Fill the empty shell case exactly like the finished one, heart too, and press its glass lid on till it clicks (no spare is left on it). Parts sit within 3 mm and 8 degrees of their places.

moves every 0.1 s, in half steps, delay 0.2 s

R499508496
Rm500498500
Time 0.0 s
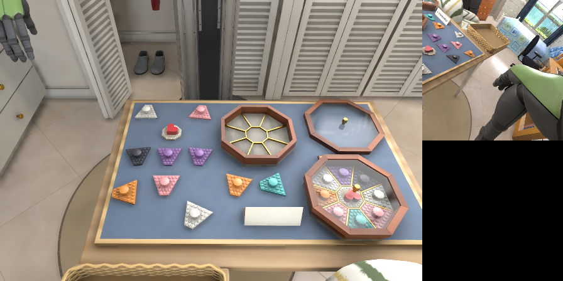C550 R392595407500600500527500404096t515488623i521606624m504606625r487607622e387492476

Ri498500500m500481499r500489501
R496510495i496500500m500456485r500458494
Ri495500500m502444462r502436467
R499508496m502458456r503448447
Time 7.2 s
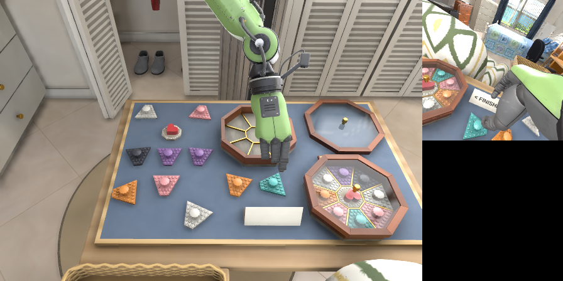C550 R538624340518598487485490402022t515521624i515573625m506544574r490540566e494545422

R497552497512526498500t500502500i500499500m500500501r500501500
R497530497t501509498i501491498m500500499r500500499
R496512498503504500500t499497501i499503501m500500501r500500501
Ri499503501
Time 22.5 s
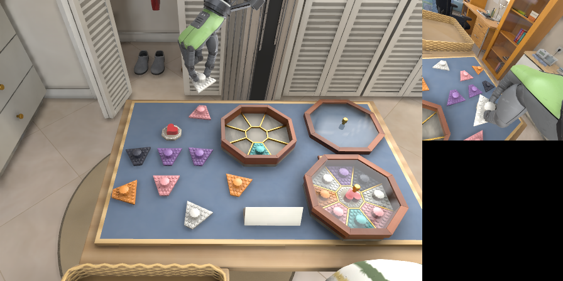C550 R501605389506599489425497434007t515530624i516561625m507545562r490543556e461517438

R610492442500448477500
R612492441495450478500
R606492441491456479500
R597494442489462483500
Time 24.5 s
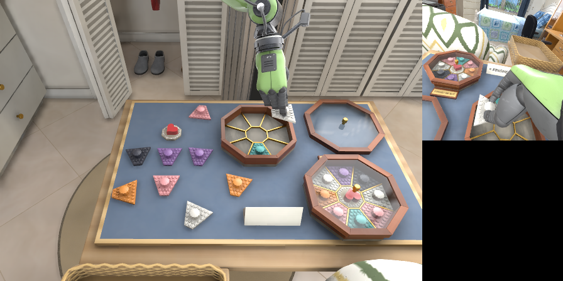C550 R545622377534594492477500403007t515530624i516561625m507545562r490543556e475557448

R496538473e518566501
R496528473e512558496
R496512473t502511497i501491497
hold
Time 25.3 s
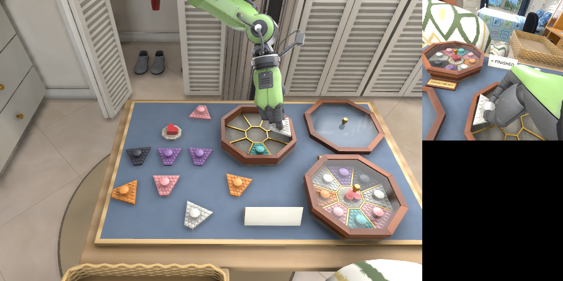C550 R545631377534594492477500403007t516531624i515561625m507545562r490543556e475567447

R500508474500492500500
R500516474501492502500
R500520472
R499520470502496499500
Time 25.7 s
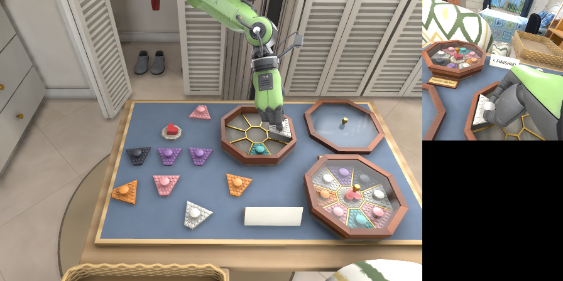C550 R546633377534594492480499402007t516531624i515561625m507545562r490543556e476568448

R497516471502496499500
R495508471
hold
hold
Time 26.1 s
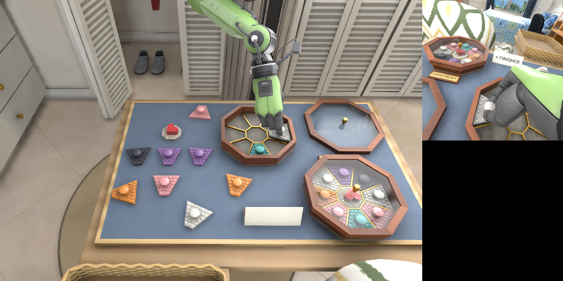C550 R546637377534594493482499402007t516531624i515561625m507545562r490543556e478571450

hold
R497496471
R497498471
R496500470
R496504470
R496504470
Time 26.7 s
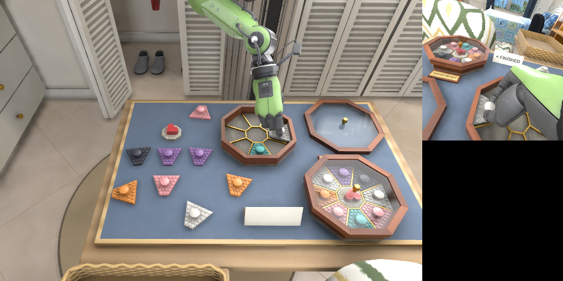C550 R546638377534594493482499402007t516531624i515561625m507545562r490543556e479572451

R495504471
hold
Rt500510497
hold
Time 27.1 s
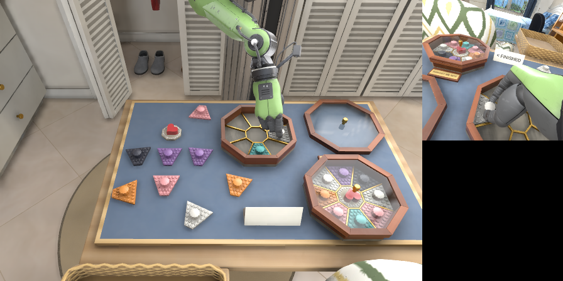C550 R546639377534594493482499402007t516531624i515561625m507545562r490543556e480572451

hold
Rt500505499i501495499
R495494468t501500500i500499500
Rt501498500i500501500
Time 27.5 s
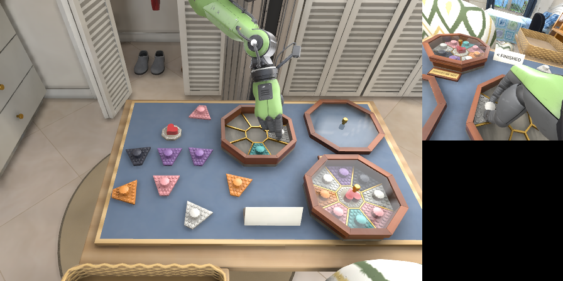C550 R546639377534594493482499402007t516531624i515562625m507545562r490543556e480572451

R493490469t501497500i500503500
R491466466503504503500t500496500i500504500
R483440460504512505500t500494500i500507500m500500502r500499502
R464440442507532505500t499495500m500499507r500499505
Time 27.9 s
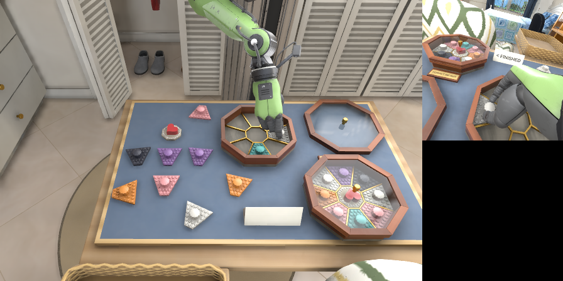C550 R546637377533594492481499402012t516527624i515565625m507545562r490543556e479571450

R444456427509556505500i500504500m500499508r500499505
R437472422510570502500m500499508r500499506
R438480426510576500500m500500505r500499505
R437482430510578500500r500499504
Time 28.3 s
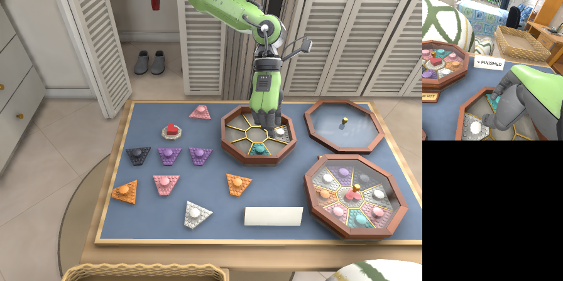C550 R539630368526596486449501414019t516523624i515570625m507544570r490541561e480571442

R436482436510580500500i499501500m499500502r500499503
R432482441510580502500
R433484446510580502500r500500501
R433486449508578501500
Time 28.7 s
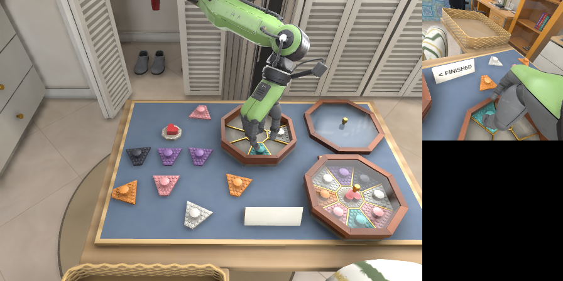C550 R531630358515597480411505455020t516522624i515571625m506543574r490540566e494579432

R432488450507578502500
R433492451505578503500
R437496450503576503500
R443506458503568503500
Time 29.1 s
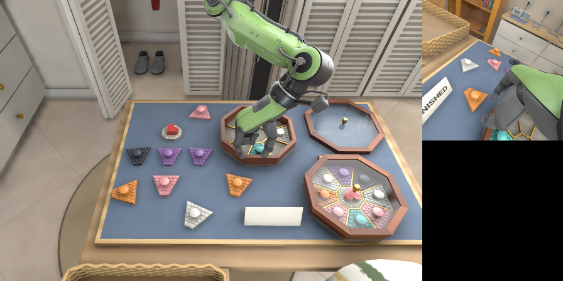C550 R524630348502598480401504510020t516522624i515571625m506543574r490540566e509580417

R452518469504560502500
R466528483504546499500
R478532495504532499500
R481528505
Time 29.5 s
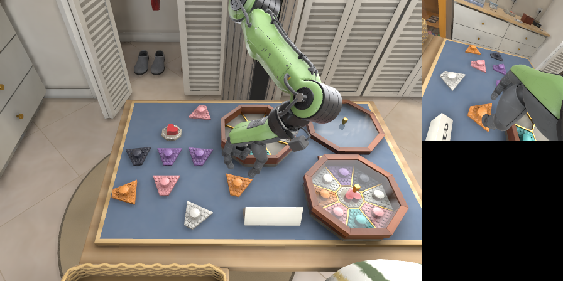C550 R518632340493598482414503550020t516522624i515571625m506543574r490540566e522574402

R482518507503506500500
hold
R484510505503502500500
R485508504
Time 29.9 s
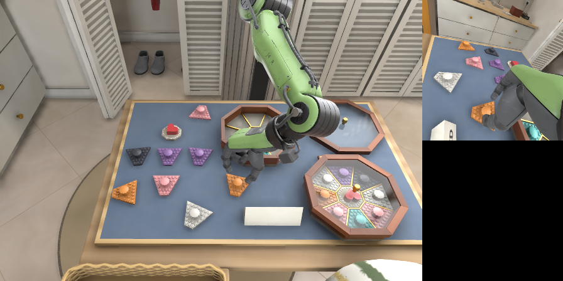C550 R517635340492598483417503556020t516522624i515571625m506543574r490540566e524572400

R487510503503504500500t499502500i500498500
R490526500500516500500t500503500i501496500r500500499
R490542500497526500500t499502500i500498500r501500500
R489546499497524500500t500502500i500497500r500500499
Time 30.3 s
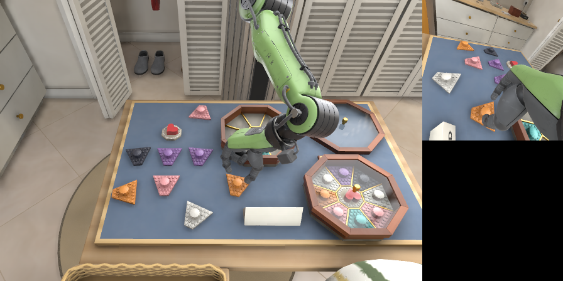C550 R517636340492598484420503559018t515524624i515570625m506543574r490540566e525572399

R487542500500514500500t500499500i499500500r500500501
R488532502t500499500
hold
hold
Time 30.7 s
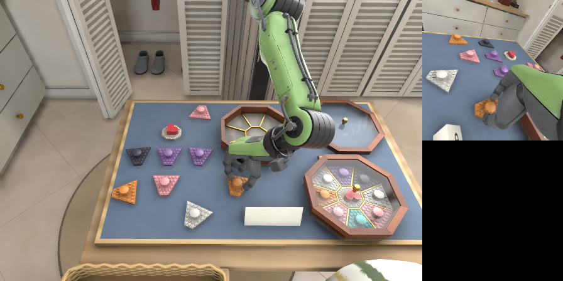C550 R517641339491598481426506567017t515524624i515569625m506543574r490540566e529569395

hold
Rt500504500i500495500
hold
Ri500495500
Rt500503501i500494500
Rt500503501
